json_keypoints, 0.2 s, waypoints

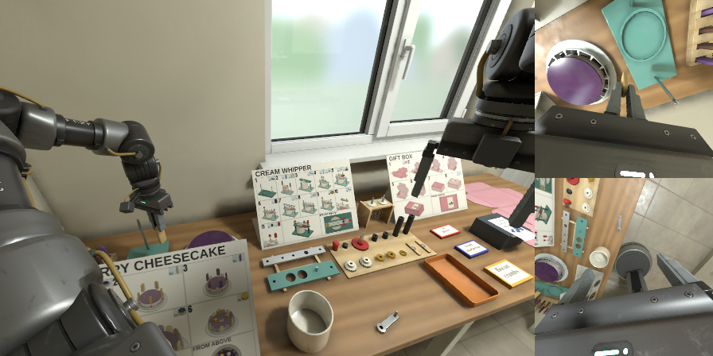R 527 1 1168, 0 0 -100, 0 -100 0, 110. L 295 647 911, 0 0 -100, -33 94 0, 11. Base. Camera 120 59 1358, 67 57 -47, 64 -77 0
{"right": {"points": [527.0, 1.3, 1287.7, 527.1, 66.1, 1167.7, 527.1, -63.9, 1167.8]}, "left": {"points": [295.1, 647.3, 1031.0, 289.7, 661.8, 911.0, 299.8, 632.9, 911.0]}, "base": [0.0, 0.0, 0.000]}

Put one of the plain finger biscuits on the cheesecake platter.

{"right": {"points": [526.5, 1.6, 1287.8, 526.5, 66.6, 1167.8, 526.5, -63.4, 1167.8]}, "left": {"points": [334.9, 615.4, 1031.0, 327.2, 628.3, 911.0, 341.9, 602.7, 911.0]}}
